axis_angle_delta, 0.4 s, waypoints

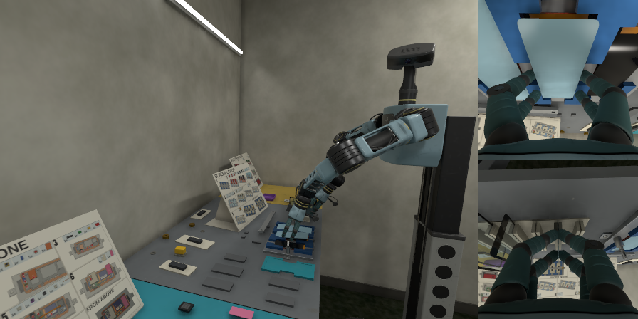R 415 -167 51, 56 3 -83, 0 100 4, 0, tips 19 -6 130, 19 5 131, -19 6 130, -19 -6 130. L 488 127 31, 32 0 -95, 0 100 0, 60, tips 18 37 131, 19 -39 131, -19 -37 131, -19 37 131. Base. Camera 372 1243 521, 30 -94 -15, -95 -31 2

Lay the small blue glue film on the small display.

right position: 0.0 0.0 6.4; thumb: 0.0 0.8 -0.3; index: 0.0 -1.3 -0.7; middle: 0.0 -1.1 -0.6; ring: 0.0 1.1 -0.5
left position: 0.0 0.0 0.0; gripper: 6.8; thumb: 0.0 0.4 0.0; index: 0.0 -0.4 0.0; middle: 0.0 -0.4 0.0; ring: 0.0 0.4 0.0
base: 0.0 0.0 0.0
